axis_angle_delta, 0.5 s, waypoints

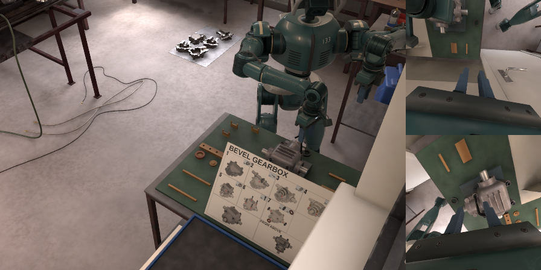R 534 -76 1084, 0 -1 -100, 67 -74 0, 44. L 523 99 1258, 0 0 -100, -70 71 0, 22. Base. Camera 1645 -454 2157, -72 -1 -69, 0 100 -1

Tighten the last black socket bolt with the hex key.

right position: -1.1 -0.7 -0.6; rotation: 0.12 -0.11 0.99 13.2; gripper: 3.0
left position: 0.0 0.0 0.0
base: 0.0 0.0 0.0
